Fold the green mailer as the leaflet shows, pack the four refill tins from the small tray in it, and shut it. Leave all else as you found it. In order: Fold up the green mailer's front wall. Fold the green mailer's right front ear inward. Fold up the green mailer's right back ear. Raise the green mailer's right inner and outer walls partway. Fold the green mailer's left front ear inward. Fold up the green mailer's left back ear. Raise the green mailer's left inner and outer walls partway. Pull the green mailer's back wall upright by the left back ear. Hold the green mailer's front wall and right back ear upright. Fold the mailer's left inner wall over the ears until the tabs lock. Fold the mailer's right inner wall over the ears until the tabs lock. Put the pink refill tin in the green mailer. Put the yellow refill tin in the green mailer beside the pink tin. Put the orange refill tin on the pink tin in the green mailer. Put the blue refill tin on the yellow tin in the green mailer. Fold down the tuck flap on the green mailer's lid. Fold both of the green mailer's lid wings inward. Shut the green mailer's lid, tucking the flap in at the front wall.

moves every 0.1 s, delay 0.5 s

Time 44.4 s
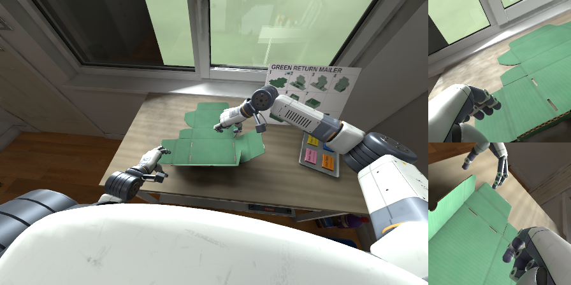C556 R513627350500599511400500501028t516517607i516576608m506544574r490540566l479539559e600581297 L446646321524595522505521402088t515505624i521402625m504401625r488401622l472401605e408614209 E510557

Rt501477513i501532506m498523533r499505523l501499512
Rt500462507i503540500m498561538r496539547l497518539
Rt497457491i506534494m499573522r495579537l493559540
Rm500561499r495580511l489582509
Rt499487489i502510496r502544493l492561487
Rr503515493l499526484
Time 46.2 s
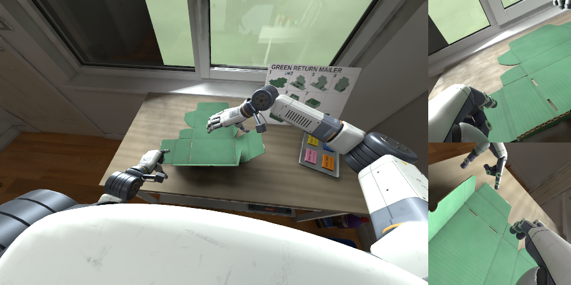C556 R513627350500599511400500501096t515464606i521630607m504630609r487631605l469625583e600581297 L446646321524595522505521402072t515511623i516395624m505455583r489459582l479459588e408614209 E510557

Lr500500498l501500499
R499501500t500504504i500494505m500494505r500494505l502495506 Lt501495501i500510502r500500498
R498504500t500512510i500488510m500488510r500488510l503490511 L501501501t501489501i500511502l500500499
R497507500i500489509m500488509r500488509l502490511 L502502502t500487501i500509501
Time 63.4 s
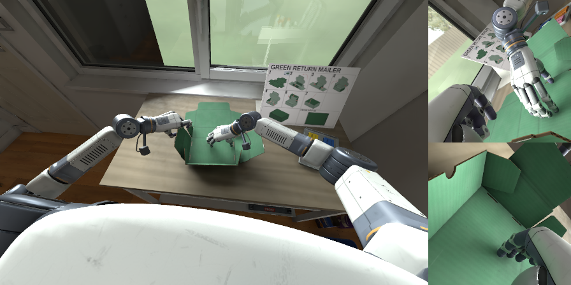C556 R505654352496599511400496500089t514490623i520590626m504599625r487599622l472598606e590595296 L461625351529590533415540467027t516483606i516424608m506457574r490460566l479461560e376598268 E510557

R493510491 L524517540494515513500t500502500i500500501m500499500r500500501l501500500
R499515500 L526526544493516511500t500499500i500503500r500499500
R500516501 L526528543493516510500t501501500i500498500m500500501r500500501l500500501
R501516499i499500500 L522531533494513508500
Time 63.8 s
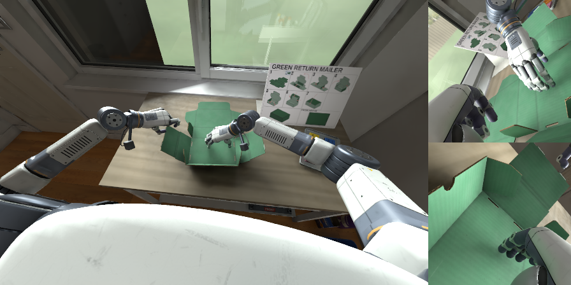C556 R503652347500599510400500501088t515495624i521597625m504599625r487599622l472598606e591593295 L451624353517594530408526470022t516479606i517428607m506457574r490460565l479461559e371589267 E510557

Rt501501501 L516537522496508505500
R502516500 L508537512498504502500
Ri500502500 L504531506500501501500
L501519503
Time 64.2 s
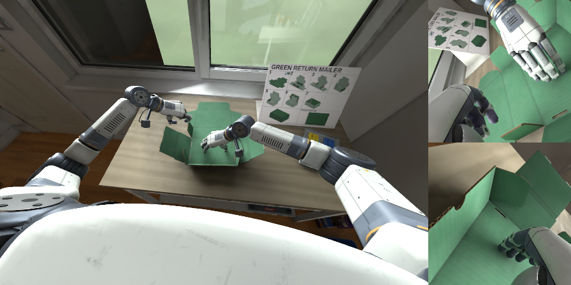C556 R499654343499599511400499501089t515495624i522598626m504599625r487599621l472598606e590594295 L460632370504598519401507489020t516478606i517430608m506456574r490459566l479461559e388599291 E510557

Rt502502500i500503499 L500508502
hold
Rt503502500i500504499 L500502502
Rt503503501
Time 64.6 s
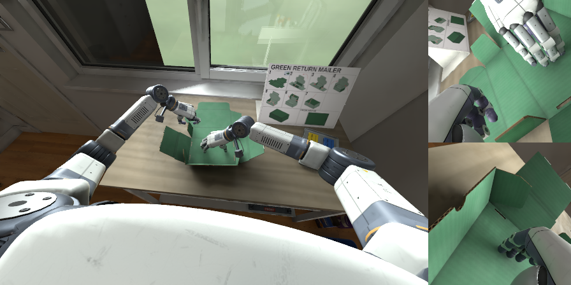C556 R499654344498599511400498500089t514494624i521597626m504599625r487599621l472598606e589595295 L466646378500599513400500501022t517478606i517428607m506456574r490460566l479461560e403602304 E510557

hold
hold
Rt504503501i500504499 L500502502
hold
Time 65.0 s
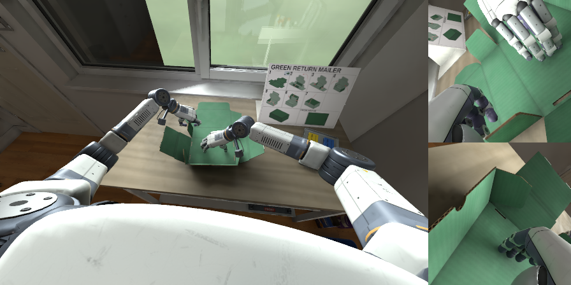C556 R499654344498599511400498500089t514494624i521597625m504599625r487599621l472598606e589595296 L466649378500599514400500500022t517478606i517428607m506456574r490460566l479461560e404603304 E510557

hold
R502518500 L502501503t500492500i500508500
R502520500i500504499 L504501504t500496500i500502500
Lt500493499i501506498m500500498r500500498l500500498
Rt504504501i500505499 L501502503499501500500t500499500i500505500m499500500r499500500l501500500
Li500504501m500500501
Lt500499501i500504501m500500501r500500501l500500501
Ri500506499 Lt500497500i500505500
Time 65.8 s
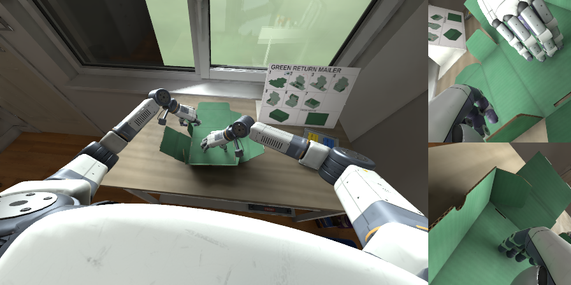C556 R499654344499599511400499500089t514494624i521597625m504599625r487599621l472598606e589595296 L467649378500599514400500500016t517475606i517432607m506456574r490460566l479461560e404603304 E510557

Rt505505500 Lt500496500
Lt500496500i500505500
Rt505506501 Lt500497500i500505500
R503520499 Lt500497500i500505500
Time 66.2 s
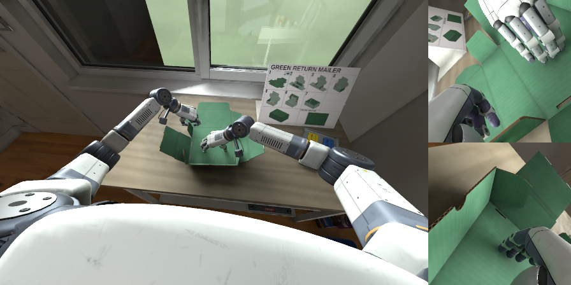C556 R499654344499599511400499500089t514494624i521597625m504599625r487599621l472598606e589595296 L468649378500599514400500501011t517472606i518436608m506457574r490460566l479461560e405603305 E510557

Ri500501500m500500501 Lt500497500i500505500
Rt504507502i501500500 Lt501497500i501505500
Rt505508502 Lt500497500
Ri501499501m500501502 Lt501496497i501505497m500500499r500500499l501500499
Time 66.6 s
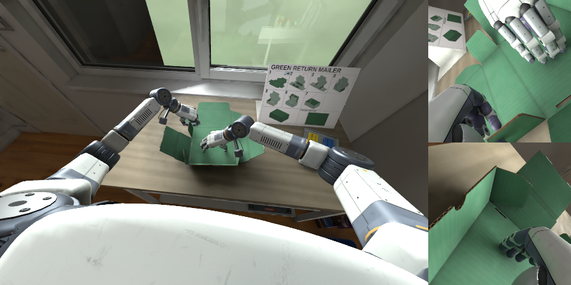C556 R499655344499599511400499500092t515493623i521601625m504598624r487599621l472598606e589595296 L468649378500599514400500501005t517468606i518441608m506457574r490460566l478461560e405603305 E510557

Lt501489493i502510492m500500497r500500497l501500497
Rt504509502i500498501 Lt502484489i503515488
Ri500498500m499501502 Lm500500497r500500497l501500497
Rt504510502i500498500 Lt502483490i503516488m500500497r500500497
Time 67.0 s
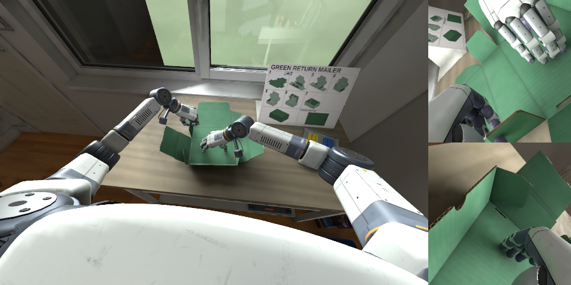C556 R499655344499599512400499500092t515493624i521601625m504598624r487599621l472598606e589595296 L467648378500599514400500501000t518464607i519447608m506457574r490460566l478461560e405603305 E510557

Ri500497500 L499502502501500500500m500500497r500500497l501500498
Rt505511502m499502502 L501500499505500500500m500500497r500500497l500500498
L503497495510499500500m500500497r500500497l500500498
Rt505512503i500496501m499503502 L502496490515499500500
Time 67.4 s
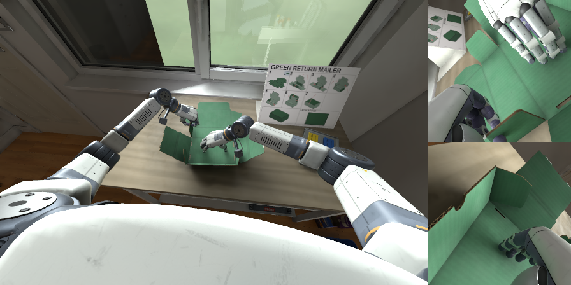C556 R498655344499599512400499500091t515493624i521601626m505598625r487599621l472598606e589595296 L468649378500599514400500501000t518463605i520448607m506456572r490460563l479461557e405603305 E510557

L501496486518500500500m500500497r500499498l500499498
Rt505513503 L500498483520501500500
Rt504513502 L500500480520501499500i503517487m500500497r500499498
Ri500496501 L500503479512500499500
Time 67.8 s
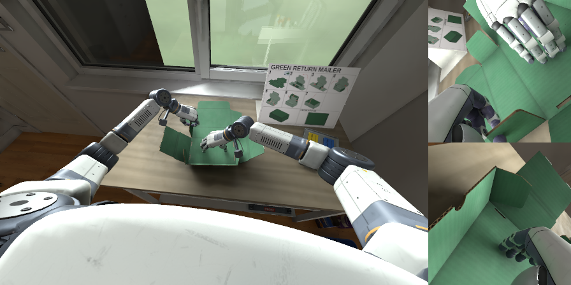C556 R498655344499599512400499500091t515493624i521600625m504598625r487599621l472598606e589595296 L468648378500598519400500501000t518462605i520449608m506456568r490460560l479461554e404603304 E510557

Rm499503501 L500505478503500500500m500499498r499499499l500499499
Rt505513501m499503501 L500508479497500501500
Rt505514501i501495500 L499510480495501501500
Rm499503501 L499512481495501500500i504517487r500498499l500499500
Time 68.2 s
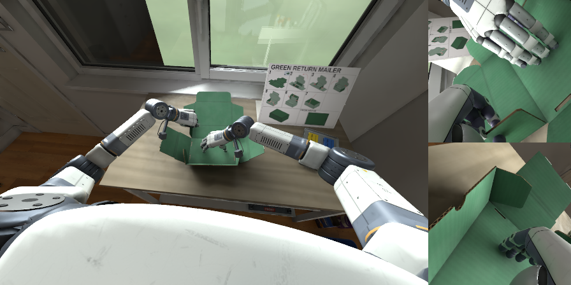C556 R498655344499599512400499500090t515493625i521600625m504598625r487599621l472598606e589595296 L468644373500589545400500501000t517462606i519448608m506456565r490459558l479460552e395605293 E510557

L499513482495500500500
Rt505515502 L499514484495500500500
L499514487
Rt505515503i500495502 L499512493497500501500
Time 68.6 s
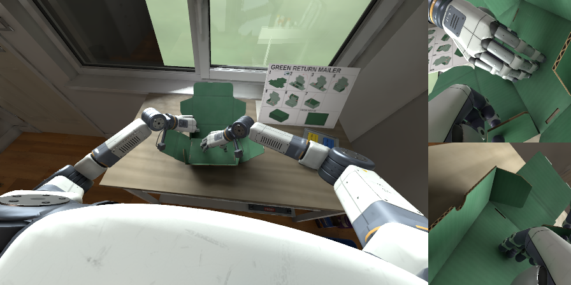C556 R498655344499599512400499500090t515494624i521600625m504598625r487599621l472598606e589595296 L468643365500586551400500500000t515462605i520448608m506455563r490459556l478459551e390606285 E510557

hold
Rt505516503
R500502503499500500500m499503501 L500503503499500500500t504484491
Rt506515502
